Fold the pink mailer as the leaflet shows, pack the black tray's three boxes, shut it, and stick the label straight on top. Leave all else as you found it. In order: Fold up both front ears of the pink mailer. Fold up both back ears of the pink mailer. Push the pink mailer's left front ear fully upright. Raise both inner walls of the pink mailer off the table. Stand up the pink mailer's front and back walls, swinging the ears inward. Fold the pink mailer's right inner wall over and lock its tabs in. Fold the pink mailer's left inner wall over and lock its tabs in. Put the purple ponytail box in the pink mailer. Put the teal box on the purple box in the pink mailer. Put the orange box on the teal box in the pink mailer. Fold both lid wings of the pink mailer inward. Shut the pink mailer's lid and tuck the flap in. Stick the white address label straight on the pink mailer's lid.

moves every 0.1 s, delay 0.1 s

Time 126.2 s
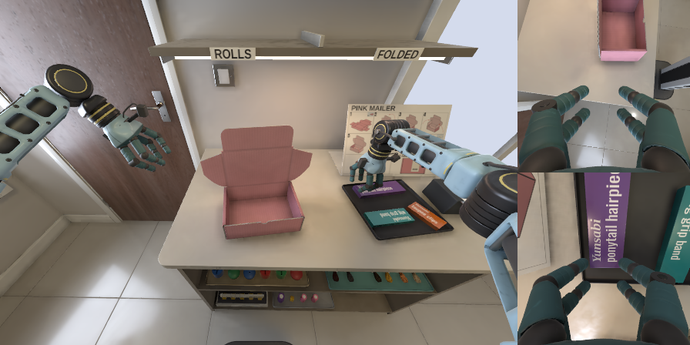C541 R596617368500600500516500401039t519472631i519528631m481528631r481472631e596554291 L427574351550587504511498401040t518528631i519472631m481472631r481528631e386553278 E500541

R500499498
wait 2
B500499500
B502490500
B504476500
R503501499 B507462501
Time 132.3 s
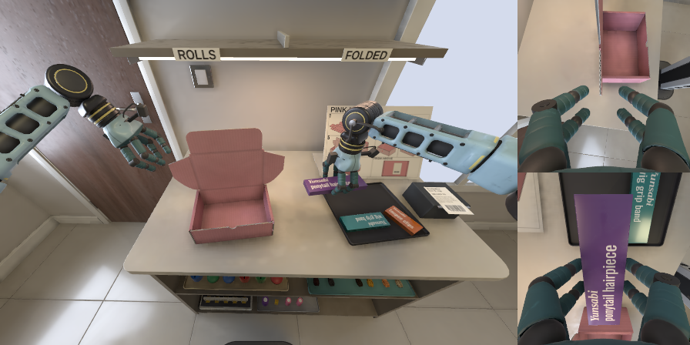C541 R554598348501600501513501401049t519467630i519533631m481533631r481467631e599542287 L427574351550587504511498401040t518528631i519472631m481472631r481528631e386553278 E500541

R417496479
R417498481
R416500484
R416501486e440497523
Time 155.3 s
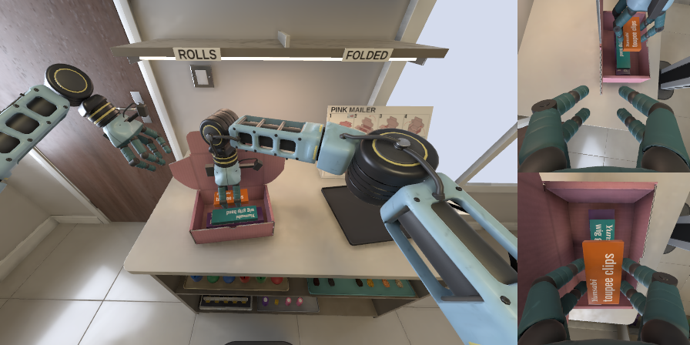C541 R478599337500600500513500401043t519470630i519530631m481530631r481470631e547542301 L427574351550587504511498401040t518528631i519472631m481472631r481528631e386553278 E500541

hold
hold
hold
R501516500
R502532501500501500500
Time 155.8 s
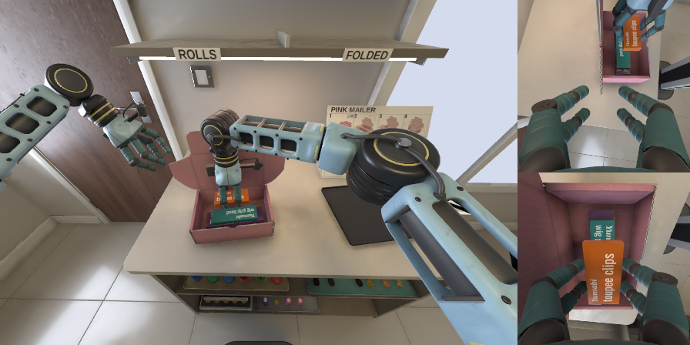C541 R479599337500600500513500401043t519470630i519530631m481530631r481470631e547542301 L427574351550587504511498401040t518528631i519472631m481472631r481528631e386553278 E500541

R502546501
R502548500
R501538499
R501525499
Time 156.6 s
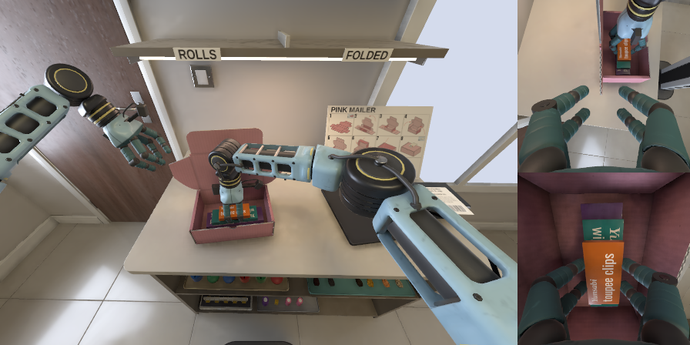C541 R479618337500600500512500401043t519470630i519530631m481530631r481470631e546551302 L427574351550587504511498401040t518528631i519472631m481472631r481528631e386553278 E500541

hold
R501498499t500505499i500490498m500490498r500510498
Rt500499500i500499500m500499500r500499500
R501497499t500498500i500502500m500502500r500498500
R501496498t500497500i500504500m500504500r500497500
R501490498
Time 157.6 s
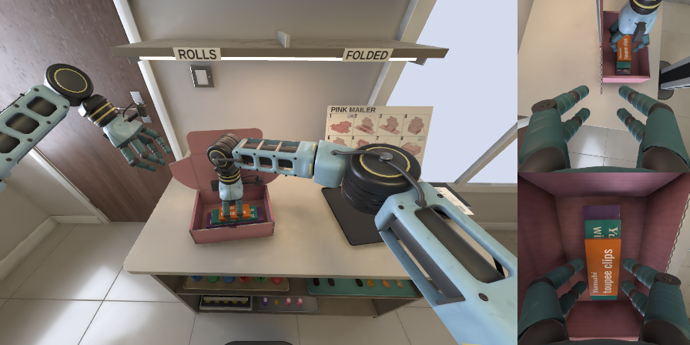C541 R479610337500600500512500401052t519466630i519534631m481534631r481466631e548546302 L427574351550587504511498401040t518528631i519472631m481472631r481528631e386553278 E500541

R535442494499499507500e546472498
R552452495498499511500t500499500
R564461497498500513500
R570468501497500515500
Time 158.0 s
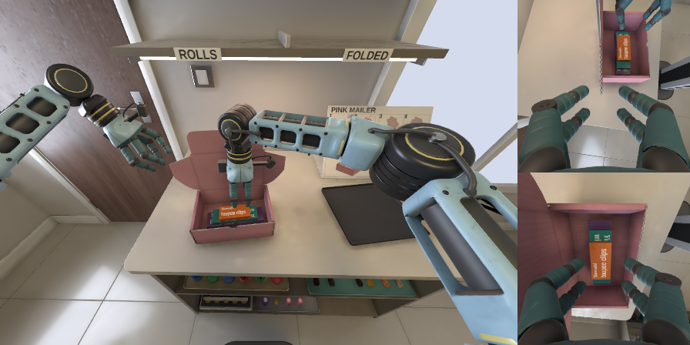C541 R490592336491600499513501401053t519466630i519535631m481535631r481466631e567538300 L427574351550587504511498401040t518528631i519472631m481472631r481528631e386553278 E500541

R570470505497500516500
R568471513497500516500
R564471523497500516500
R555470536497500516500
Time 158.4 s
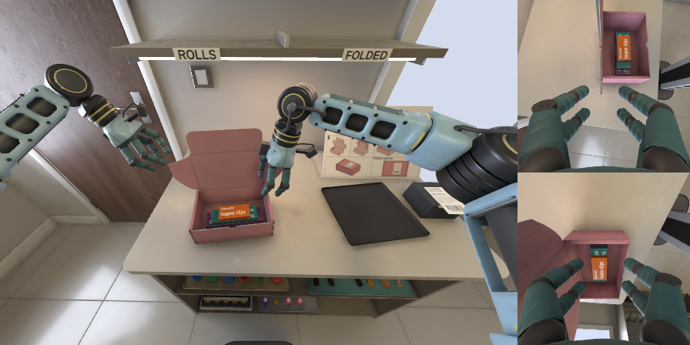C541 R511582338474596497513500401053t519465630i519535631m481535631r481465631e588540294 L427574351550587504511498401040t518528631i519472631m481472631r481528631e386553278 E500541

R542471547497500516500
R523481555498500515500
R507492557498500514500
R499499544499500510500
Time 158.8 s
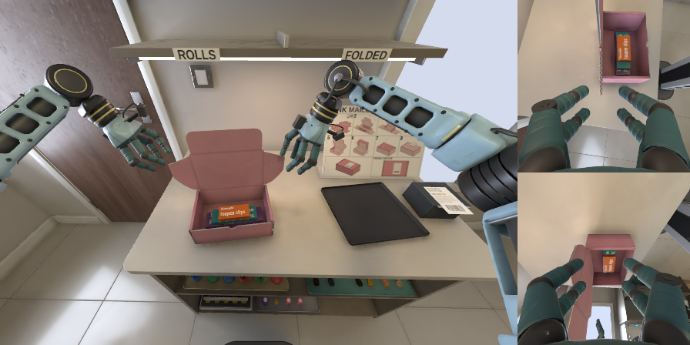C541 R523574354457590494513499401053t519465630i519535631m481535631r481465631e586542296 L427574351550587504511498401040t518528631i519472631m481472631r481528631e385553278 E500541

R497502527
hold
R499501503501501501500
hold
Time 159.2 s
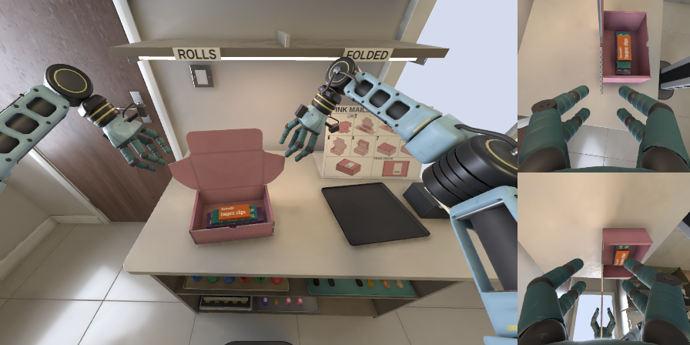C541 R522574363451587493513499401053t519465630i519535631m481535631r481465631e580543298 L427574351550587504511498401040t518528631i519472631m481472631r481528631e386553278 E500541

hold
R501500499
hold
R498504498t500505500i500495500m500495500r500505500 L504503499t500495500i500505500m500505500r500495500
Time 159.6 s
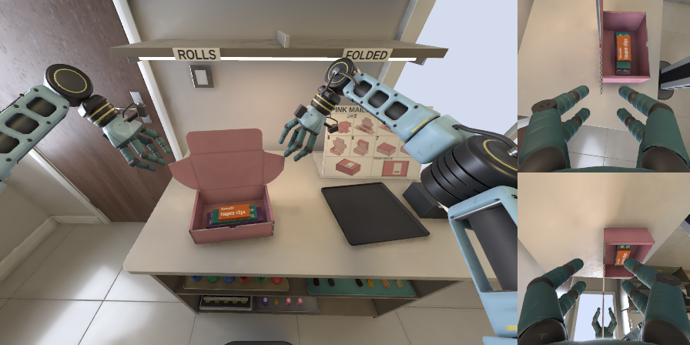C541 R522574363450587493513500401053t519465630i519535631m481535631r481465631e580543298 L427574351550587504511498401040t518528631i519472631m481472631r481528631e386553278 E500541

R493511498500499500500 L509511500
R488519498i500495500m500495500 L514519501t500495500r500495500
R485524499501499500500t500504500i500495500m500495500r500505500 L517524503501499500500t501495500i500504500m500504500r500495500
R485525499501499500500t500504500i500495500m500495500 L518525503t501495500i500504500m500504500r500495500
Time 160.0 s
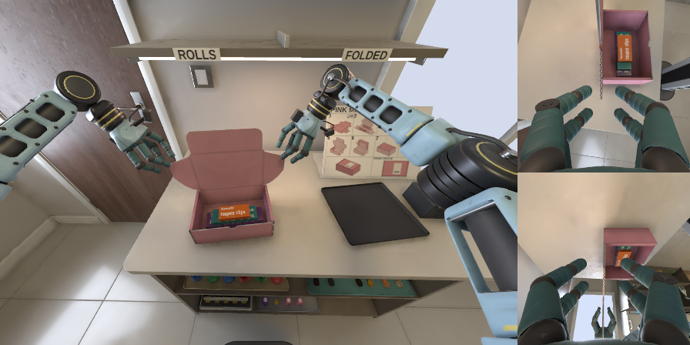C541 R519579363451587493514500401043t519470630i519530631m481530631r481470631e579546299 L431579352550587504511498401028t518522631i519477631m481477631r481522631e386555278 E500541

R485525498501499500500t500504500i500495500m500495500r500504500 L518525502t500495500i500504500m500504500r500495500
R488520498501499500500t500504500i500495500m500495500r500504500 L515520501t500495500i500504500m500504500r500495500
R492513498t500504500i500495500m500495500r500504500 L510512500501500500500t500495500i500504500m500504500r500495500
Rt500504500i500495500m500496500r500504500 Lt500495500i500504500m500504500r500495500
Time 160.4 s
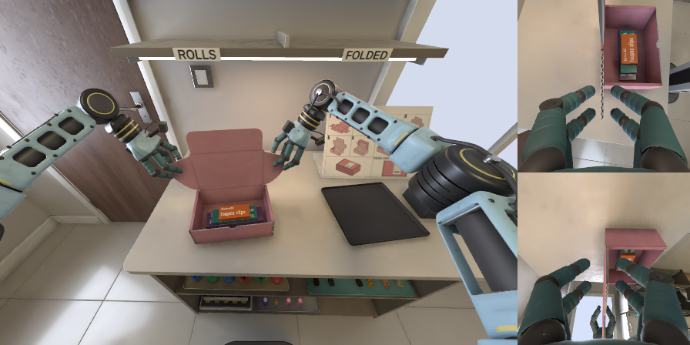C541 R515586363451587493515500401032t519475630i519524631m481524631r481475631e578549299 L435586353549587505512499401017t519515631i519482631m481481631r481517631e386557278 E500541

Rt500504500i500495500m500496500r500504500 L502501499t500495500i500504500m500504500r500495500
Rt500504500i500496500m500496500r500504500 Lt500495500i500504500m500504500r500495500
Ri500496500m500496500r500504500 Lt500495500i500504500m500504500r500495500
Rt500504500i500496500m500496500r500504500 Lt500495500i500504500m500499500r500495500
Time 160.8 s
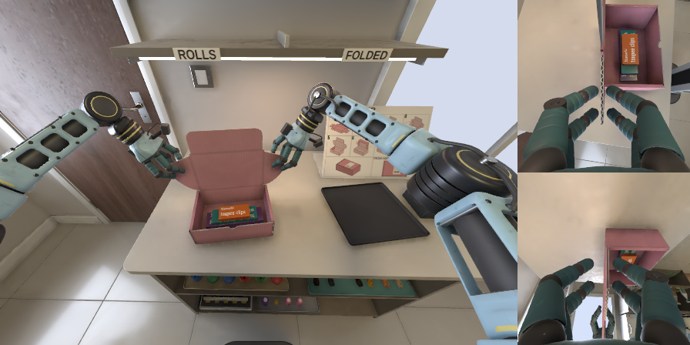C541 R514587363451587493515501401022t519480630i519519631m481519631r481480631e577549300 L436587353549587506512500401007t519509631i519486631m481486631r481511631e386558278 E500541

Ri500496500m500496500r500504500 Lt500495500i500504500r500495500
Rt500503500i500496500m500496500r500504500 Li500504500r500495500
Rt500503500i500496500m500496500r500498500 Lt500500499i500502500r500496500
R502499495498506500500t500503500i500496500m500496500 L502499497499496500500t500494497i500508497m500508497r500493496
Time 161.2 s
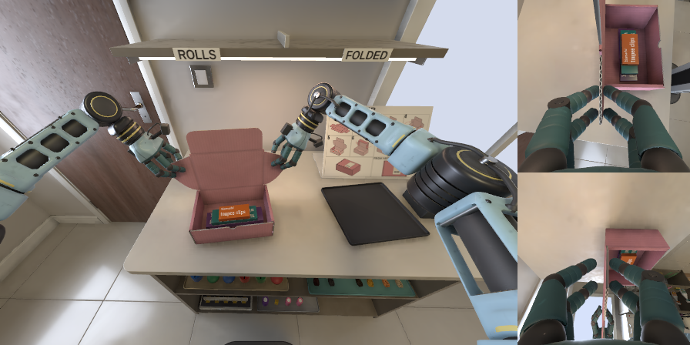C541 R514587363451587493515501401014t519484630i519514631m481515631r481483631e578549300 L436587353550587506512500401001t519506631i519489631m481484631r481506631e386558278 E500541

R503500487495516500500t500503500i500496500m500496500 L503500494496489499500t500489494i500516492m500517493r500486492
R503500478491528500500t500503500i500496500m500496500e532495487 L505500488492479498500t500485492i500522488m500522490r500481488
R502501471487538500500t500503500i500496500m500501500e538493482 L508500483488470497500m500518492r500484490
R499501467483546501500t500499500i500496500e536493481 L512501480485463496500t500487493e488497481
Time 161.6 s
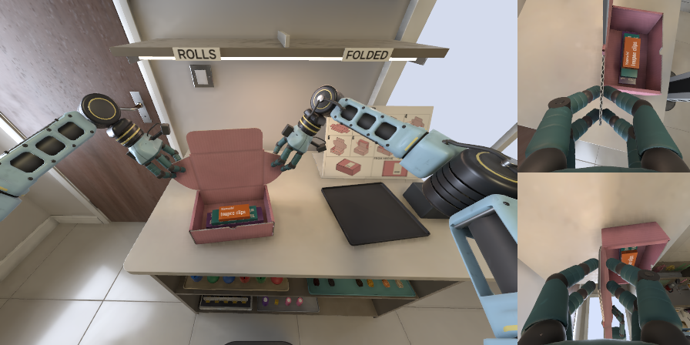C541 R515587358450587499489493401007t519487631i519510631m481511631r481480631e586547296 L437587350550586509530492405000t519504630i519491630m481489629r481503629e384558275 E500541

R495503466480550503500t500498500i500496500r500499500e531493482 L514503479482458495500r500485491
R491504468478553504500i500496500e524493485 L517504481479455494500i500519490
R487504471476554505500t500505499i500496498m500495498r500505499 L519505484477453492500
R484504476476553506500t500511496i500489494m500486494r500513496 L521506488476454491500
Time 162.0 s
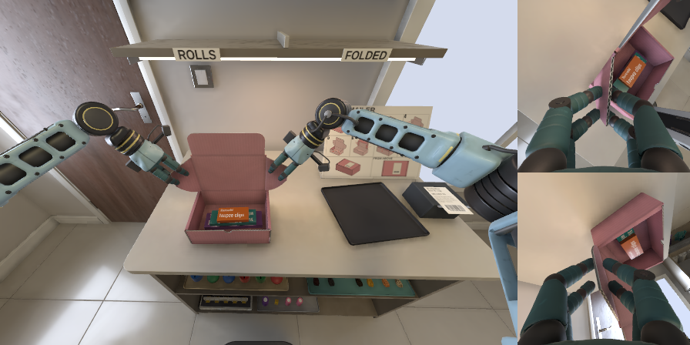C541 R512588349450586509438472427005t519484631i519505631m481513631r481480631e595545291 L441587345549586515569472434000t519506631i519493629m481489629r481503629e380557270 E500541

R482504480477552507500t500516494i500483490m500479490r500521492 L522507492477456491500i500517492
R483505482481547508500t500515493i500484490m500480490r500518492 L521509493481461491500
R486507483487541508500t500514494m500483492r500511495 L520512493487468492500i500513494m500516492r500483490
R490512482497530507500i500484490m500485493r500507497 L516516489496477494500i500511496
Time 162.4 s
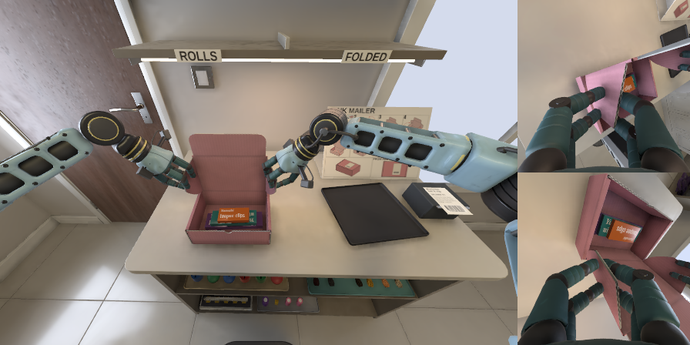C541 R507589343450585519414455476000t518488630i519503629m481508629r481494625e597542290 L447588343550584521586455477000t518508631i519496626m481490629r481505630e379557268 E500541

R494518480509518505500i500483490r500505499 L511523484507487496500i500514494m500517492r500481488
R497523479517507503500m500484492 L507527482516495498500
R499526480521501501500 L504530483520500499500
R499527482521498500500i500481488m500483491r500502500e515535493 L503529485520503500500
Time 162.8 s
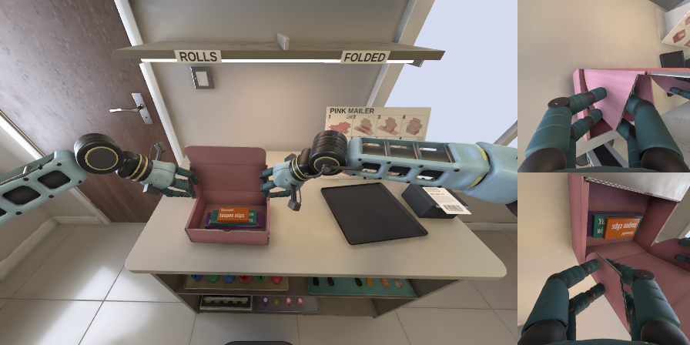C541 R505594338451578539413455482000t518488629i519504630m481509629r481495624e602542287 L449594338549577540587455481000t518508631i519497625m481492629r481506631e374558258 E500541

R500527486520497500500e515557494 L503528488519504501500
R501525490518497500500e513567492 L503526491516504501500e496502482
R503519495514499500500t501510496i500481488m500484492r500505500e508553492 L503520493512503501500e498498483
R503515498509499499500e505535493 L504515496508503501500
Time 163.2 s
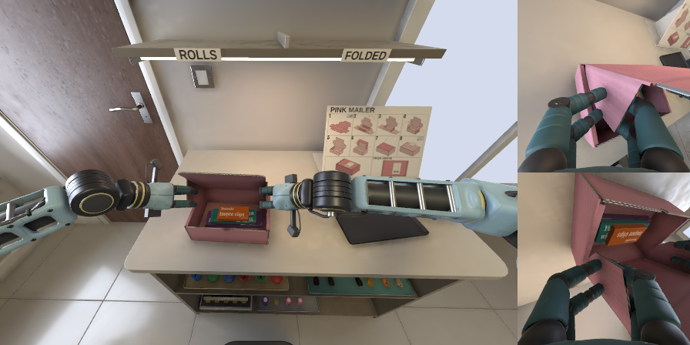C541 R505599334450568554413461470000t518491629i519506630m481507629r481494624e606558284 L449599334550567555587461470000t518508631i519497625m481492629r481506631e372557248 E500541

L504511498
Ri500479487r500504501
hold
R503506503
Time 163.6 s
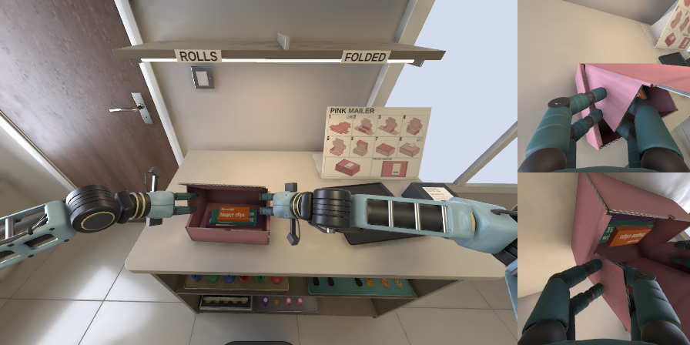C541 R505601333451565558413463468000t519491629i519506630m481508629r481494625e607563283 L449601334550564558587462467000t519508631i519497625m481492629r481506631e371557246 E500541

hold
Rt500508497i500478486
R503505503t500504499i500488494m500492497r500502501
R503504503t500500499i500501500m500500499r500500499e501504499
R503502503t500498500i500502500m500502500r500498500e500506499
R502500503t500496500i500504500m500503500r500495501e500508499
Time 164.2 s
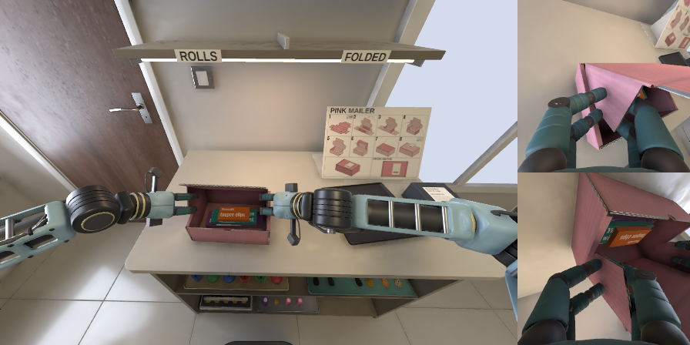C541 R505601333451565557413463468002t518490629i519509631m481510629r481494624e607564283 L449601333550564558587462467000t519508631i519497625m481492629r481506631e371557245 E500541

R502499495498499501500t500491501i500513499m500509501r500488504e501510496
R502499480497499503500t500490502i500514500m500512502r500482506e507515489
R503500460489495505500i500510500e513516481
R504500440478487506500m500505501r500494503
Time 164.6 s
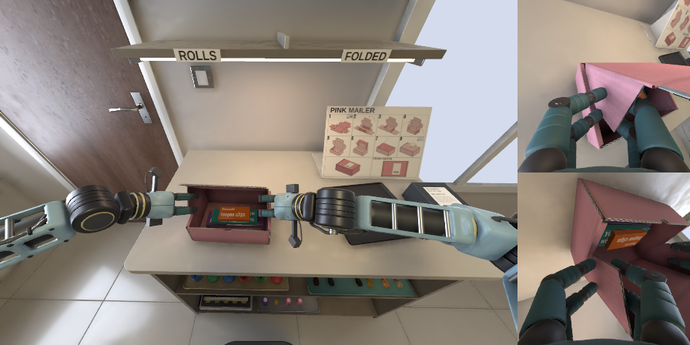C541 R505601327448567553415459468024t518480631i519521631m481520631r481478629e608568279 L449601333550565558586462467000t519509631i519497625m481492629r481506631e371557245 E500541

R516494440475481505500r500500501
R536484457482479502500t500499500m500501500r500502501
R546470479496475495500
R542457494512469486500
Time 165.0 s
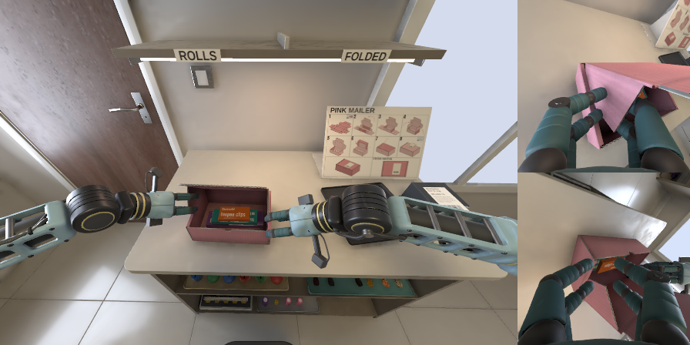C541 R514598311438574527423450460027t518478631i519522631m481522631r481478631e618563267 L449601333550565558586462467000t519508631i519497625m481492629r481506631e371557245 E500541

R528449503521459478500
R515445508523451474500
R503445511521445473500
R493445513518442473500
